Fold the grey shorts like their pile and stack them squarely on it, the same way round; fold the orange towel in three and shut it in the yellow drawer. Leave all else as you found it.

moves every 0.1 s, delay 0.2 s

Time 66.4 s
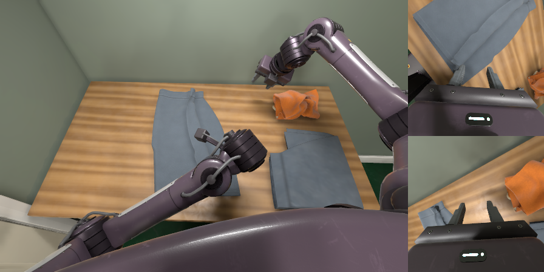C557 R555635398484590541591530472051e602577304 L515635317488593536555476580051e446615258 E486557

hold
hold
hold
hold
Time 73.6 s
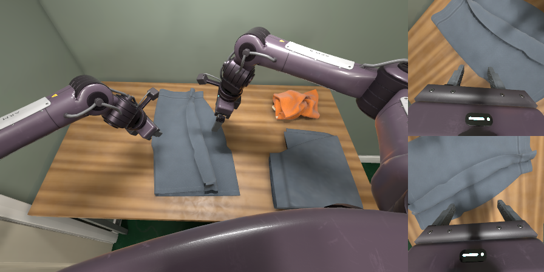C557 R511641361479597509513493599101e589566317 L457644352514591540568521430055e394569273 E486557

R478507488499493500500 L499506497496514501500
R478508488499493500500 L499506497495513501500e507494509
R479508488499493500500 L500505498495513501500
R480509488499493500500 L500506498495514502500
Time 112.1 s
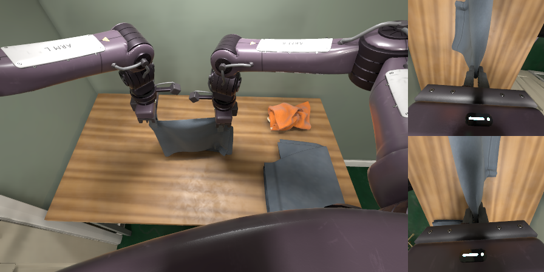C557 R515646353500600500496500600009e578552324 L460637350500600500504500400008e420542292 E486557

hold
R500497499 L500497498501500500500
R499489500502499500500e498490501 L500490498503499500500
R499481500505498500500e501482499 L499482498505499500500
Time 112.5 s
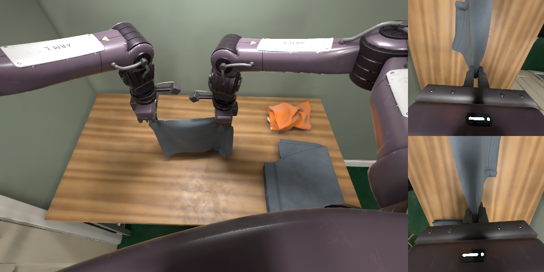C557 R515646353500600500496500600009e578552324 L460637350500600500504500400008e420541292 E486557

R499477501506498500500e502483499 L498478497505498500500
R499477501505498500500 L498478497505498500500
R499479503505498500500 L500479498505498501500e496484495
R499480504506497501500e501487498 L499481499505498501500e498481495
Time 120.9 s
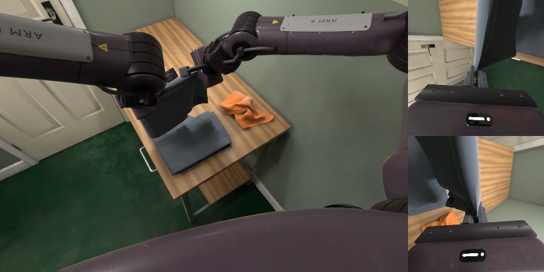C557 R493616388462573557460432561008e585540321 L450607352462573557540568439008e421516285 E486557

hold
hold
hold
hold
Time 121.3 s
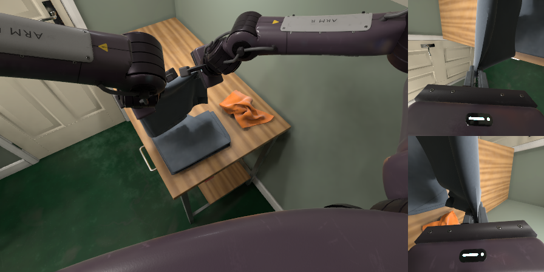C557 R493615388463573557460432561008e586540321 L450607352462573557540568439008e422516285 E486557

hold
hold
hold
hold
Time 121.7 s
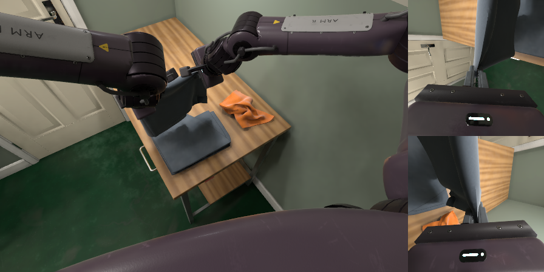C557 R493615387462573557460432561008e586540320 L451607352462573557540568439008e422516285 E486557

hold
hold
hold
hold
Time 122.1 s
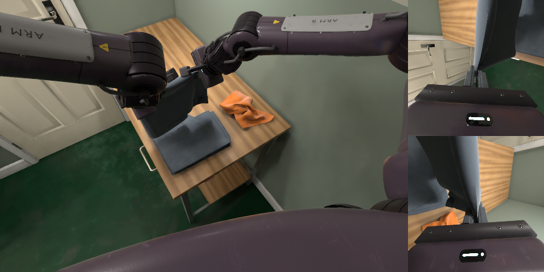C557 R493615388463573557460432561008e586540320 L451607352462573557540568439008e422516285 E486557

hold
hold
hold
hold
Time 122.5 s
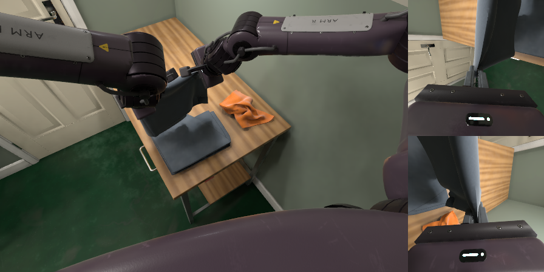C557 R493615388463573557460432561008e586540320 L451607352462573557540568439008e422516285 E486557

hold
hold
hold
hold
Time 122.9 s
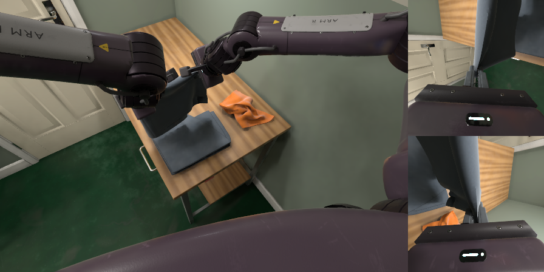C557 R493615388463573557460432561008e586540320 L451607352462573557540568439008e422516285 E486557

hold
hold
hold
hold
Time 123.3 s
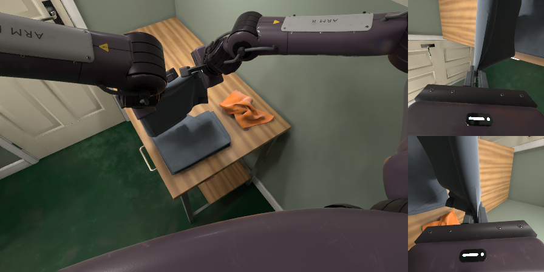C557 R493615388463573557460432561008e586540320 L451607352462573557540568439008e422516285 E486557

hold
hold
hold
hold
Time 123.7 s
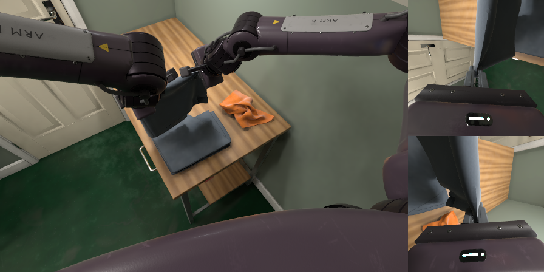C557 R493615388463573557460432561008e586540320 L451607352462573557540568439008e422516285 E486557

R491499514501500500500 L491499514501500500500
R483499530502500501500 L483499530
R480499536 L479500536502500501500
R480499534502500501500 L480500535e500508504
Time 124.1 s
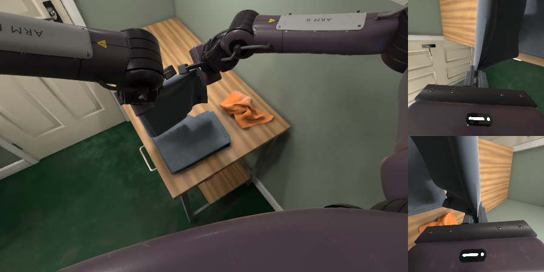C557 R492615391462573557460432561008e583541322 L449607355462573557540569439008e421516286 E486557

R483498531 L483499531502500501500e502507504
R486498527502500501500 L485498528e502508504
R487497525502500501500 L486498525502500500500e500512505
R487498524502500501500 L487499524503500501500e497518506
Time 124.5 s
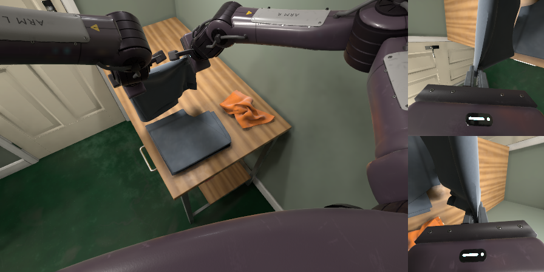C557 R484616406462572558461430560008e572543325 L441608370461571558539570440008e421519286 E486557

R488499523502500501500 L487500523
R489499521502500501500 L488501522502500501500
R491500518502500501500 L490500519
R493499516503500501500 L493500515502501501500
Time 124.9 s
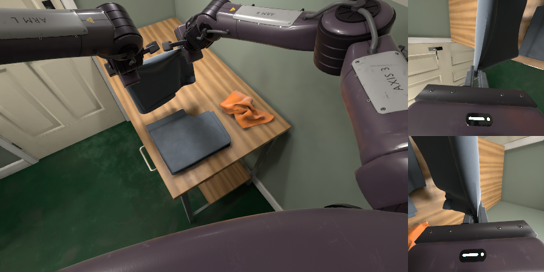C557 R477616419460570560462428558008e560546327 L434608383460569560538572442008e420525289 E486557

R495499513 L495499513
R496499510502501501500 L495500510502500501500
R497499508502501501500 L496501508e502514504
R498500505502500500500 L498501505502500500500e499515504
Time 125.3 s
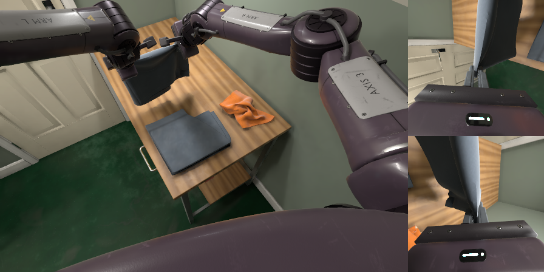C557 R474616427460568562463426557008e551550327 L431609391460568562536574443008e422528290 E486557

R500501503502500501500 L499502503502500501500
R501502502 L500503502502500501500
R502504501502500501500 L501504502
R502506500 L501506501502500501500
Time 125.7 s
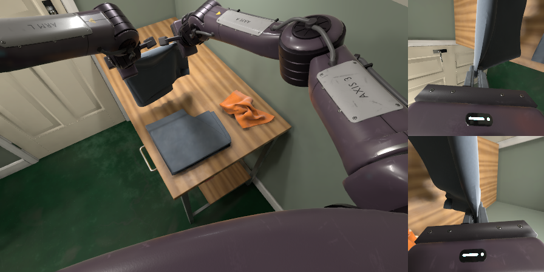C557 R473617430459566563464425555008e547552326 L430610394459566563535575445008e422532291 E486557

R502507500 L501507500
R501507499502500501500 L501508499
R501509496 L500510498501499500500
R502511494 L501512496502500501500
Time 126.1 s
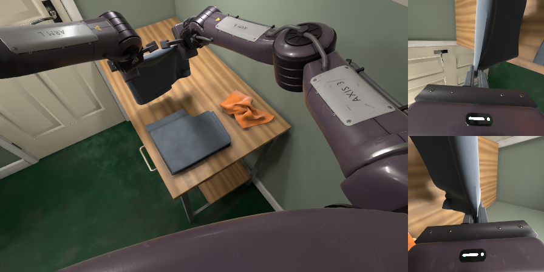C557 R473621431458564564465423554008e545555326 L430613395459564565535577446008e423534292 E486557

R504513493501500501500 L503513494
R505515492 L504516492e499518503
R505516490502500501500 L505518491501499500500
R506517490 L504518490502499501500
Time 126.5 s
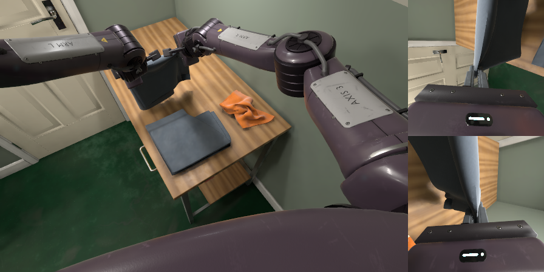C557 R474627430458563565466422553008e546558326 L431620394458563566534578447008e424538293 E486557

R507518488 L506517489
R507515488e502505499 L507517488
R507513488502499501500e505505499 L507515488501500500500
R507510488e507507499 L506513487502500501500
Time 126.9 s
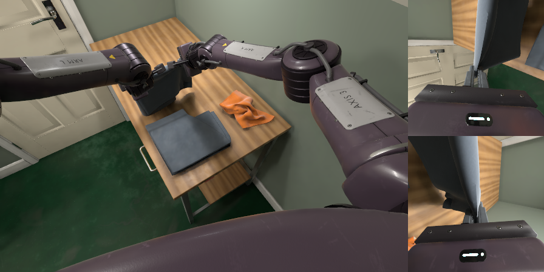C557 R476635426458562566467421552008e551562326 L434628390457562566534579448008e423544293 E486557

R507508487 L506509487
R507506486501500501500 L507507487
R508504485 L508506485501500500500
R509503485502500501500 L508505484502500501500
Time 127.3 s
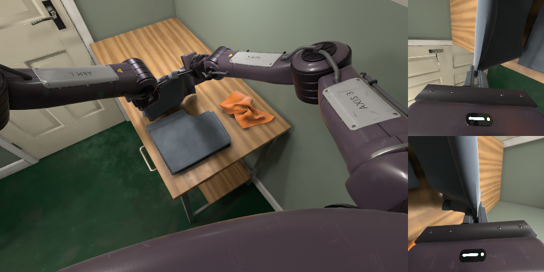C557 R479640422456560567467420551008e556563326 L436634386457560567533580450007e423547294 E486557

R509502484 L509504484
R510504483 L509505483501500501500
R510504484501500501500 L509506483
R509505484502500501500 L509507484502499501500e507507503
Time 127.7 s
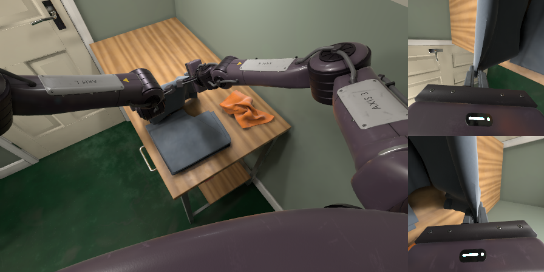C557 R483643415456559568468419549008e564563325 L441637379456559568532581451007e423549294 E486557

R508506484 L509507485e508508503
R508507485502500501500 L509509484501500501500e508509502
R509510484 L509511483501500501500
R509509484502500501500 L508511485502500501500
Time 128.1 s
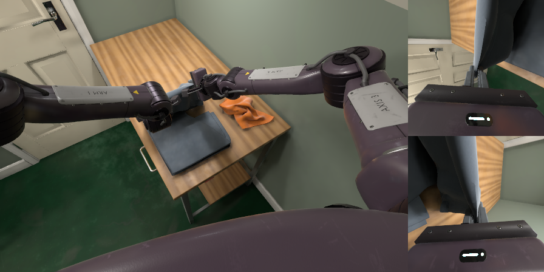C557 R487646409455557569469418548008e570563324 L445641373455557569531582452007e425552294 E486557

R509511484 L508513484
R508512485 L508514483502500501500
R508512485502500501500e502505498 L508514484
R508512484 L508514484
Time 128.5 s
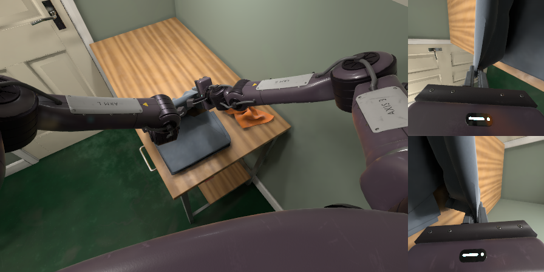C557 R491651403455555570470417546008e576565323 L449646366455555570530584454007e427556295 E486557

R508511485502500501500 L508514484502499501500
R508511486 L508514485
R508512485502500501500 L508513485502500501500
R507510486 L507513485
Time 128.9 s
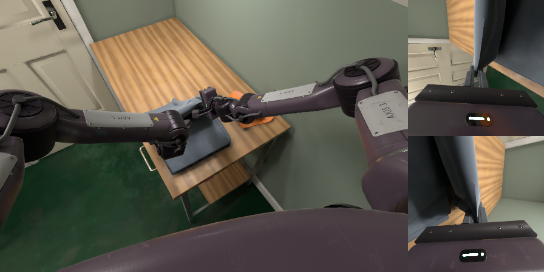C557 R495656397454553571471415545008e579567321 L453653360454553571529585456007e430563295 E486557

R507509486 L507512485501500501500
R507509486502500501500e506514493 L508510486502500501500
R508509486e507514492 L508510486e503518495
R508508487502499501500 L507510486e498520492
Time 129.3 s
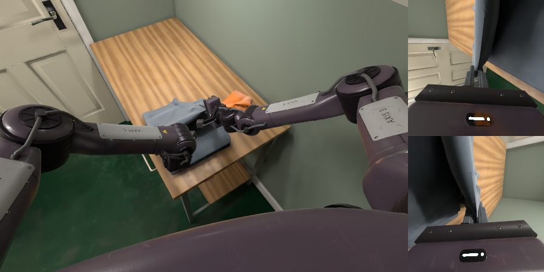C557 R499661391454551572472414543008e581570320 L457659354453551572528586457007e433570294 E486557

R507508487 L506510486502500501500e498519492
R506509486501500501500 L506510486e502517493
R506507487502500501500e504511494 L507510486502500501500e503515493
R507507487502500501500e506514491 L507509487e502515493
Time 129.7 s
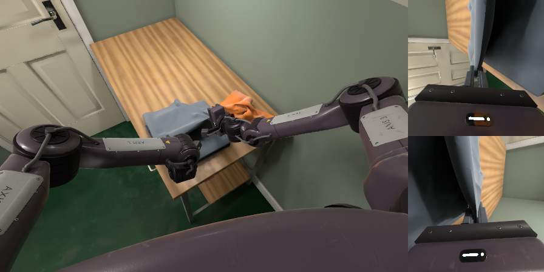C557 R502665386453549573473413541008e584574317 L460663350453549573527587459007e433579290 E486557

R507507488502500501500e504511493 L507509486502500501500
R507507488 L507509487
R506507488501500501500 L506508488
R505507489502500501500 L505507488501500500500
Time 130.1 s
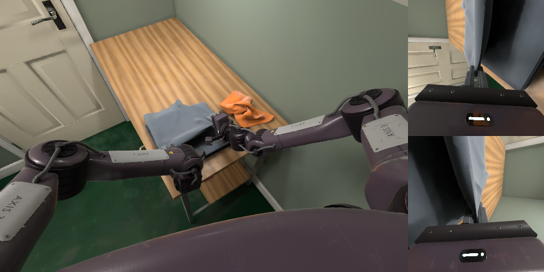C557 R506670381452547574474412539008e587579314 L464669344452546574525589461007e434587287 E486557

R503504492 L503504491
hold
hold
L500499499
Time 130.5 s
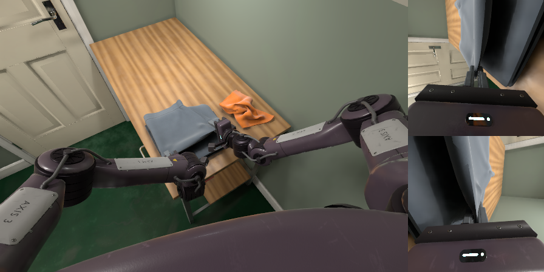C557 R508672378452545575475411538008e587581312 L466671341452546575525589462007e436590285 E486557

hold
hold
hold
R501499497 L500500496501500500500
R502500495 L501501494
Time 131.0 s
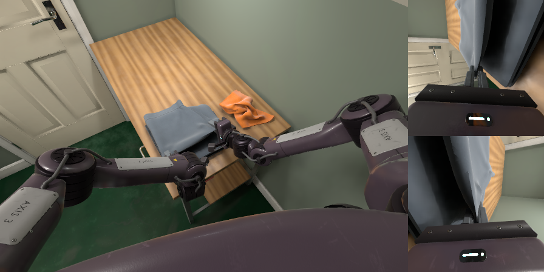C557 R508672378452545575475411538008e587581312 L466672341452546575525589462007e436590285 E486557

R502502493 L502502493501500501500
R503502493 L503502492
R504502492 L504503492
R504502491 L504503491
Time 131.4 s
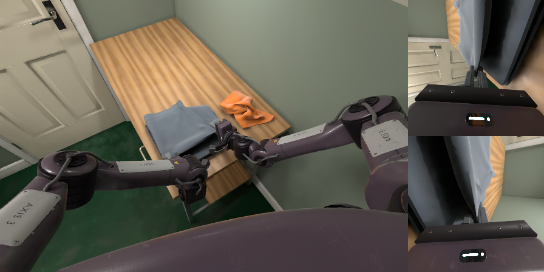C557 R508673376452545575475411538008e588582312 L467673339452545575524589462007e437592284 E486557

R504503491501500501500e504507493 L504503491
R504503491e505508492 L503503491501500500500
R504503491e502506495 L504504490
R503502492 L504504491
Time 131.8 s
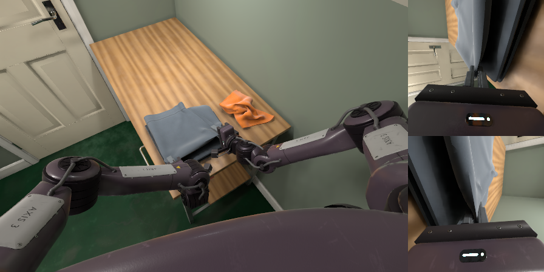C557 R510675373452545575476411538008e590583310 L468674336452545575524589462007e438594282 E486557

R503502492 L503503492501499501500
R502503492 L502503492
R502502493 L502502493
R502501495501499500500 L502501494
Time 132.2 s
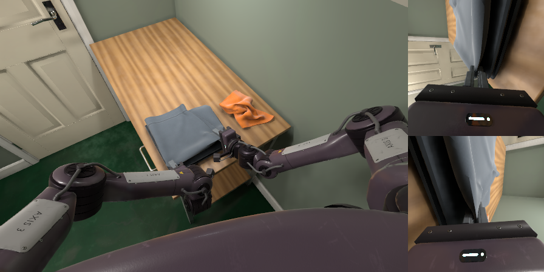C557 R512677370451544575476410537008e591585308 L470677333451543575524590464007e440597280 E486557

R501500496
L500500497
hold
hold
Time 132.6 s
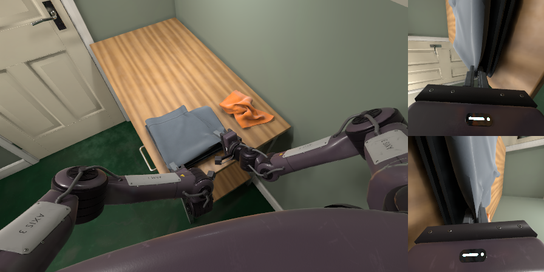C557 R513677368451544575476410537008e591586308 L471677331450543576523590464007e440599279 E486557

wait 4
R501499497 L501500497
R502499496 L501500496
L502499495
R501499497500500500509
L500499497500500500508
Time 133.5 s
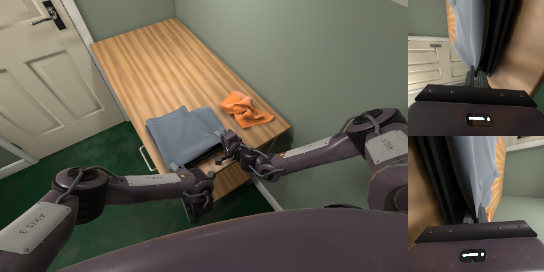C557 R513677368451544575476410537008e592586307 L471677331450543576523590464007e441599279 E486557

R500498498500500500510 L499499498500500500510
R499497499500500500505 L499498498500500500504
R499497499500500500508 L500498498500500500509
R500499498 L500499497
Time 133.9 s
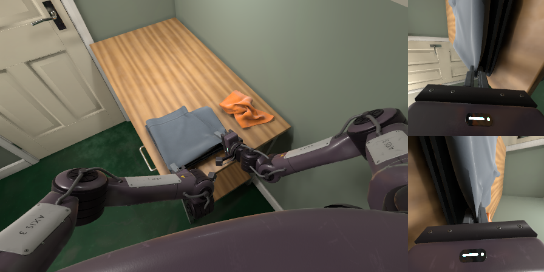C557 R514677367451544575476410537011e592585307 L472677330451543576523590464009e440599279 E486557

R500498498500500500508 L500499498499500499508
L500499498
R499497499 L500500497
hold
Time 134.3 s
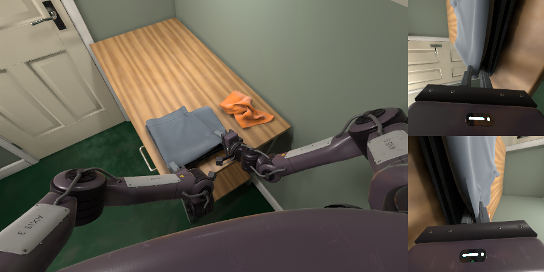C557 R514677367451544575476410537013e592585307 L472676331450543576523590464017e439599279 E486557

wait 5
R500500497 L501500496
R501500496
R503499493 L502500494
R505499490 L504500492
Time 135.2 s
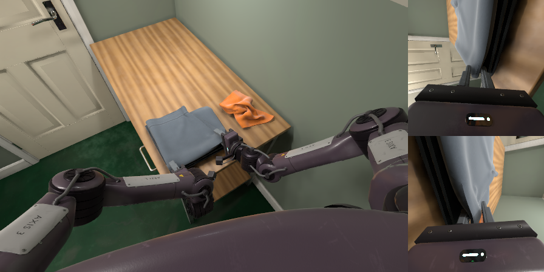C557 R514676367451543576477410537025e593585307 L472676331450543576523590464023e439600279 E486557

R506498488 L505500491
R507497488 L505499490
R506496488 L504498490500500500500
R506496487e510501491 L503497492
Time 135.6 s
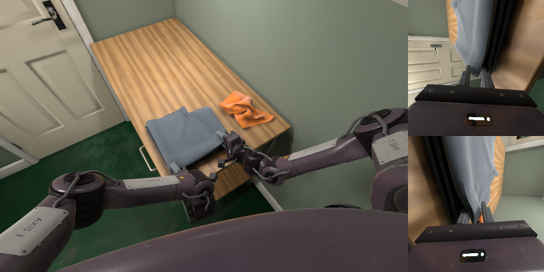C557 R515676365451544575476410537025e595584306 L473676329450543576523590464023e439601277 E486557

R506496487 L503498492
R508495487 L504497492
R507495487 L504497492
R507495487 L503497492
